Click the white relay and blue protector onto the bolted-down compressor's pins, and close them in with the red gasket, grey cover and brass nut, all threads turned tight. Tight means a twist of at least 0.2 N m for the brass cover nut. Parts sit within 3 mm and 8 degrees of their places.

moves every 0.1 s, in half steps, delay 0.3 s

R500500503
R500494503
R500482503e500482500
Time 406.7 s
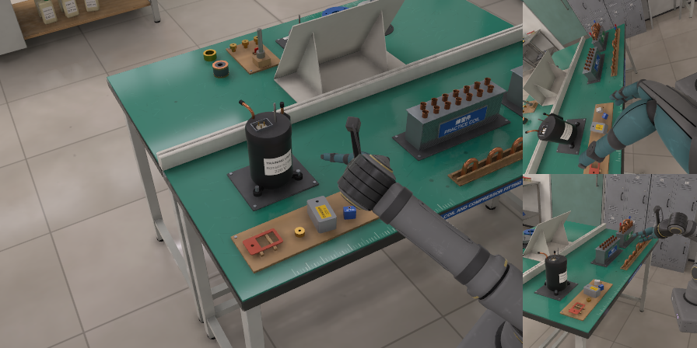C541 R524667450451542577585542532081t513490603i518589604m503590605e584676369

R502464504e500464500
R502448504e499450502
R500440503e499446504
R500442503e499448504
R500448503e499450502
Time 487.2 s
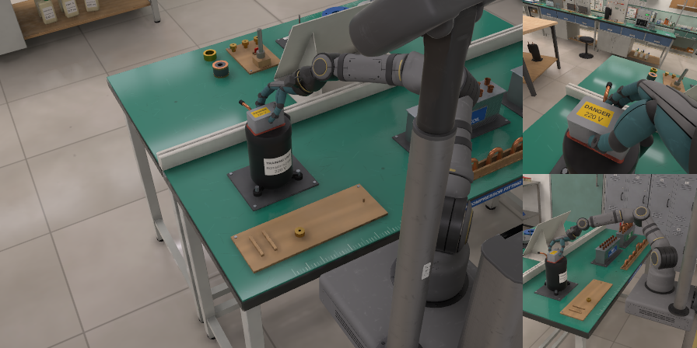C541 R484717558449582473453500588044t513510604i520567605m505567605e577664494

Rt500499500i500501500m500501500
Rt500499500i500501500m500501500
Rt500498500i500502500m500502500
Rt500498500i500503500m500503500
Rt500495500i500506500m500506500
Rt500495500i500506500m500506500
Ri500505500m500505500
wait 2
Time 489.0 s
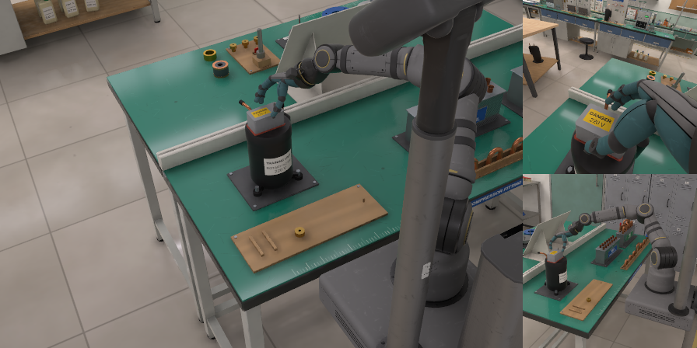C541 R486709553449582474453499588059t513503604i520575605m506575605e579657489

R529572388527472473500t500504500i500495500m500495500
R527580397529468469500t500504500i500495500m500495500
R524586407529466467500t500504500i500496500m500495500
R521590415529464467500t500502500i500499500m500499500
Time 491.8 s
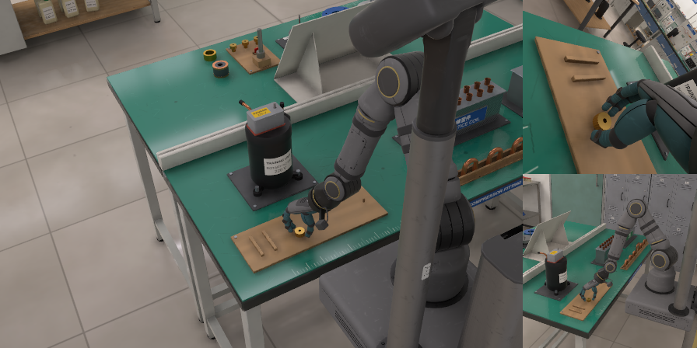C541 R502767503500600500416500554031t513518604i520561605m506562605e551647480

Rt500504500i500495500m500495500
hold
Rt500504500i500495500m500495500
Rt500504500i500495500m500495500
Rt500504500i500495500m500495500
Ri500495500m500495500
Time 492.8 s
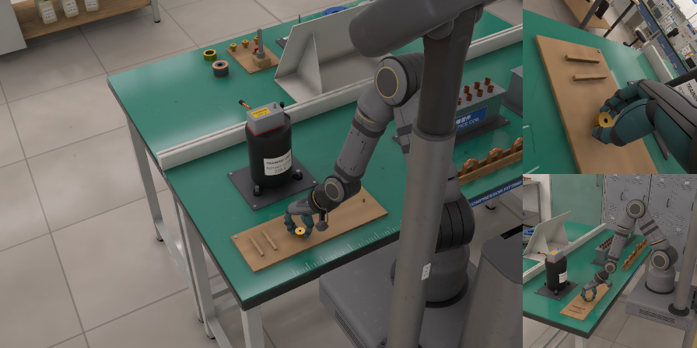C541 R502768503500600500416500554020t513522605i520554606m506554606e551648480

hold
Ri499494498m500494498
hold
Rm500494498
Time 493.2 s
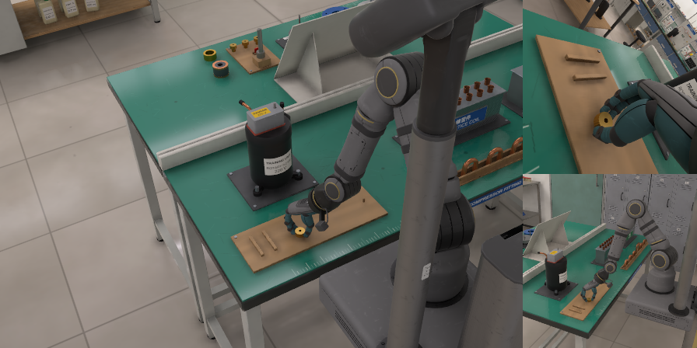C541 R502768503500600500416500554019t513523604i520554605m506554605e551648480

hold
hold
R502480501
R499456504500498500500
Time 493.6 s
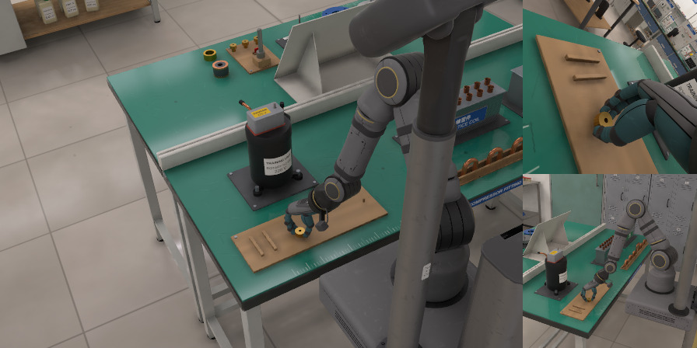C541 R502768503500600500416500554018t513523604i520554605m506554605e551648480

R499426512500496500500
R497408520499492502500
R494400533498488499500
R494400546498486499500
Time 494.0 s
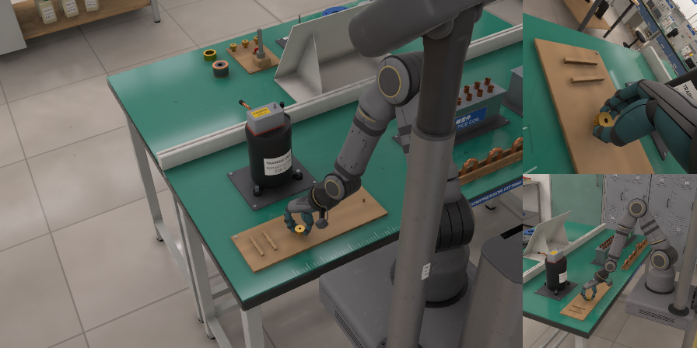C541 R502765503500600500416500554018t513523604i520553605m505554605e553645478

R492396562501482498500
R489390575502480501500
R485386587502476501500
R486390593500474503500
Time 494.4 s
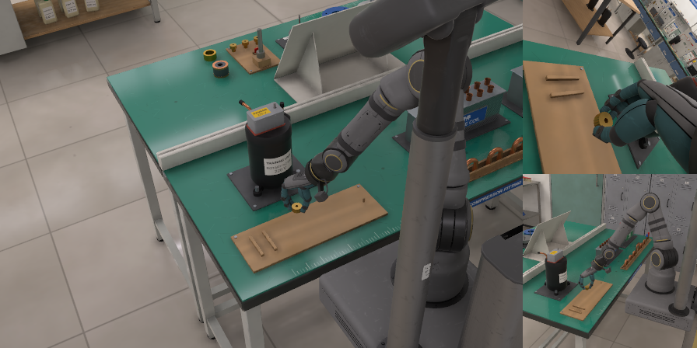C541 R500748507501600500412501548018t513523604i520553605m505554605e565640471

R483398599499474502500
R482406600499474502500
R480414606500476500500
R479420611500478500500t500511497
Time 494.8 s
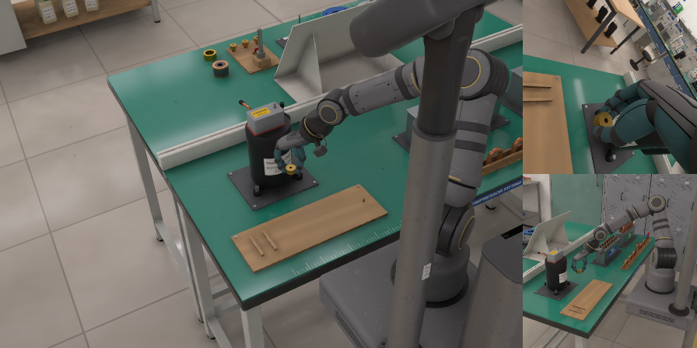C541 R498729522501600501407501536018t513523604i520553605m505554605e583648478

R479434611500482500500
R481448605500486500500
R485468590
R488484574502496501500
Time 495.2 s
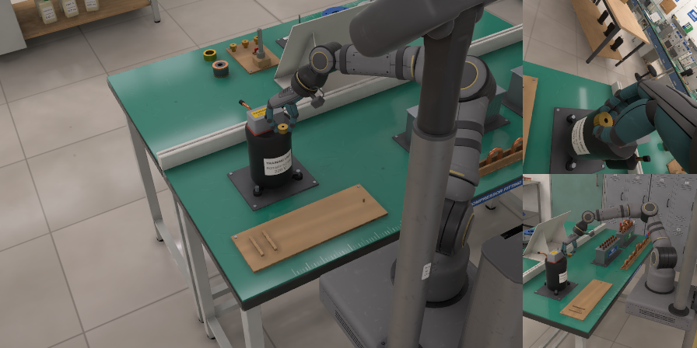C541 R494713541500600500402500521018t513523604i520553605m505554605e581659489

R492496549
hold
hold
hold
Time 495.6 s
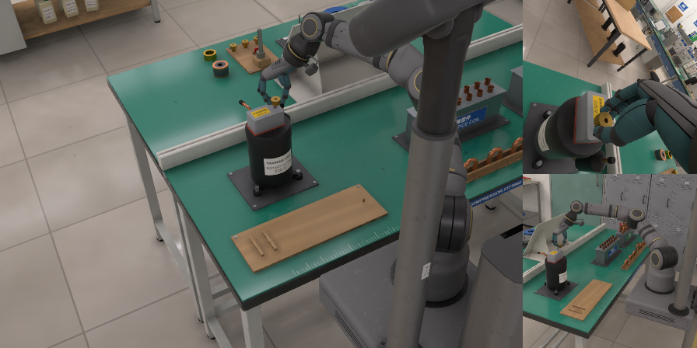C541 R491706557500600500401500514018t513523604i520553605m505554605e568667498

hold
R500500500503500500500t500509498i500495499m500495498
R501502498i500496499
R501506498t500508498
R501506498m500496499
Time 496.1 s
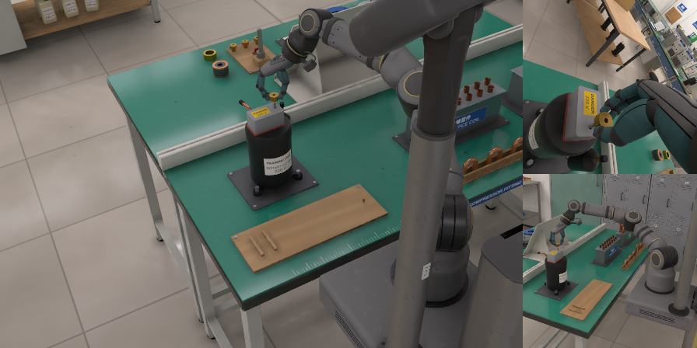C541 R490706560500600500401500514018t513523604i520553605m505554605e565669499

R502508501t500508498
R502508501i499497499
R500508500t500507498
R500506500
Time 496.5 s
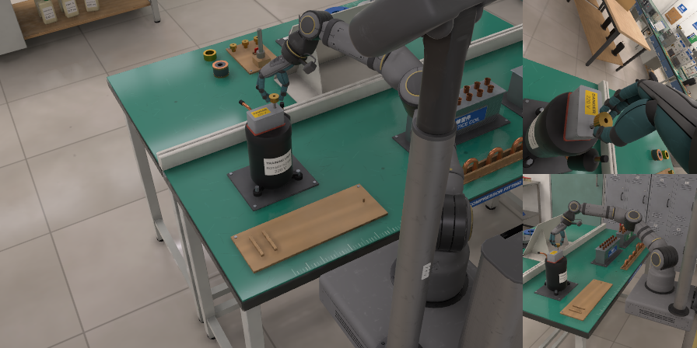C541 R490707560500600501401500514018t513523604i520553605m505554605e566669498

R500506500
R502506501
hold
hold
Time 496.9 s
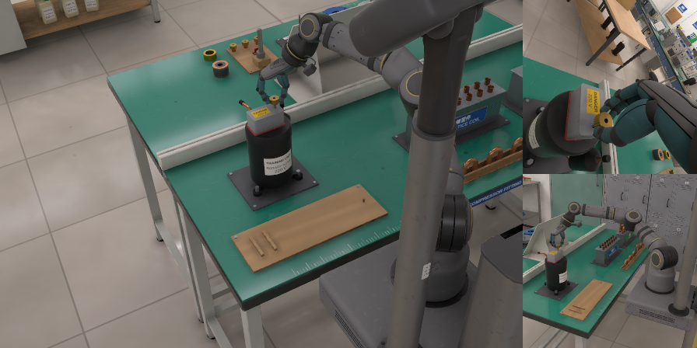C541 R490708560500600501401500514019t512523604i520554605m505554606e566669499

hold
R501502498t501509498i499496499m500495498
R501506498t501510498
R500506500i499495499
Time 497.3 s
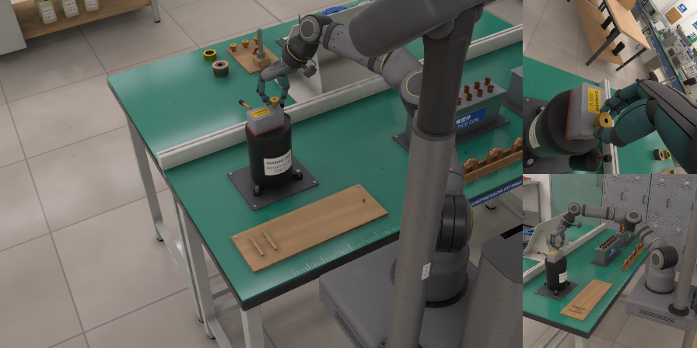C541 R490709560500600501401500514019t512523604i520554605m505554606e566670499

R500506500500506500500
R502504501500538500500e521476486
R502502501497572500500
R502502501497596500500
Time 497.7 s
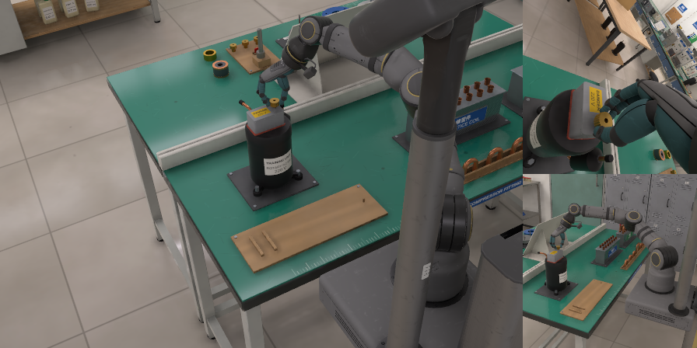C541 R490710560500600501401500514018t513523604i520554605m506554606e566670499

R502502501499606502500
R503502500500608500500
R503502500500610500500
R502502501500610500500e419458451
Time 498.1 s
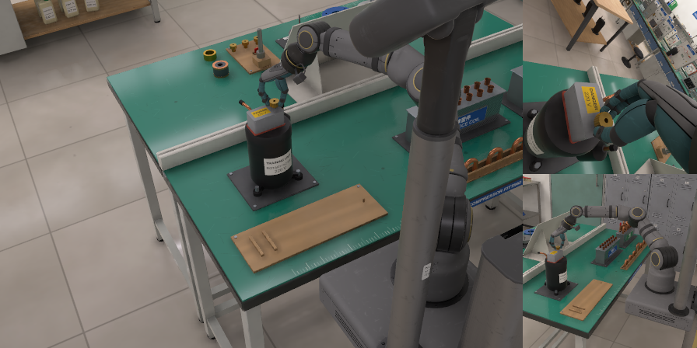C541 R490711560501600500412501547018t512523604i520553605m506554605e569662494

R502500501502610501500
R502500501502610501500
R502500501501610498500
R500502500500610497500
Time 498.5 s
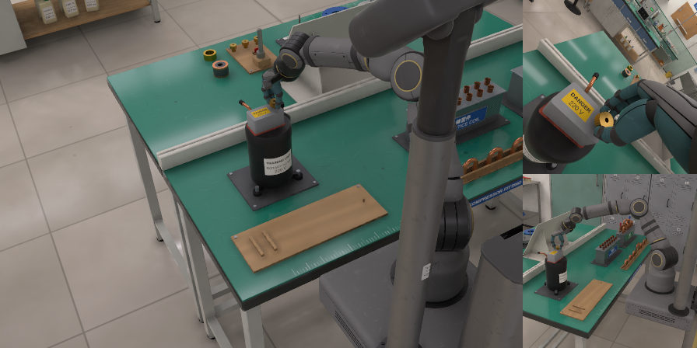C541 R490711560500600499460501592018t512523604i520554605m506554605e558649483

R500502500500602497500t502507499i499496499m500496499
R500502500501572498500t501503500i500499500m500499500
Rt500500499i500501500m500501500
R500502497t500499500i500502500m500502500
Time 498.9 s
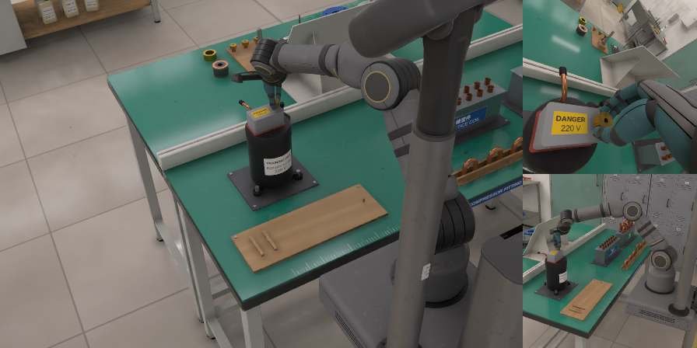C541 R490711560500600499525501597018t512523604i520553605m506554605e544652482

Rt500499500i500503500m500502500
Rt500498500i500503500m500503500
Rt500495500i500507500m500506500
Rt501493500i500509500m500508500
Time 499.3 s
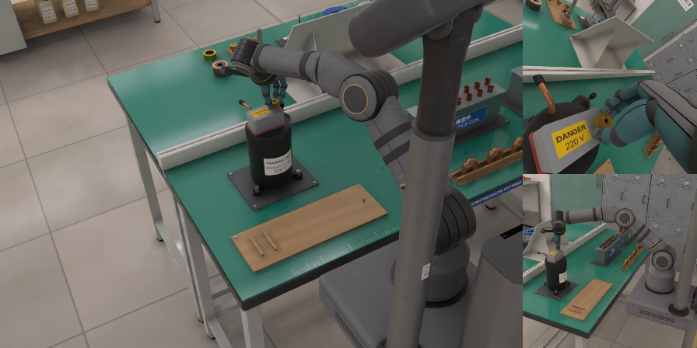C541 R490711560500600500554500584021t512521604i520555606m506555606e536658484

Ri500507500
hold
hold
hold
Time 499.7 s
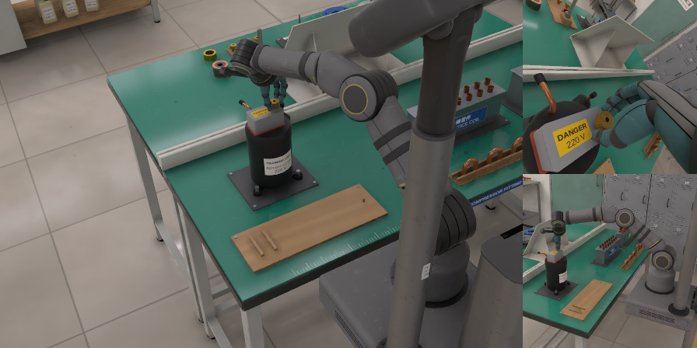C541 R490711560500600500554500584032t512517605i520561606m506561606e536658483

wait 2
R510498513
R514498524
R511500531
R500500533500502500500
R500500536t501503500
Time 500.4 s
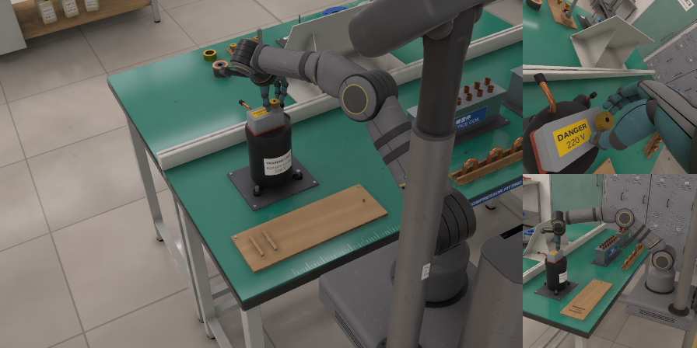C541 R490711560500600500554500584038t513514605i520565606m506565606e536658484

R507500536t501507500
R521500532t501509500
R532498520t499510499
R538498504t497510499
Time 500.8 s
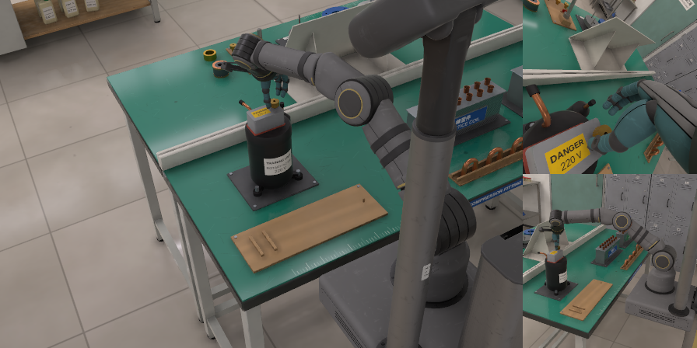C541 R490711565500600500554500584045t512507605i520565606m506565606e534663486

R536498490
R526498477t494503499e534460489
R512500469t495500500e527464485
R495500468t498497500
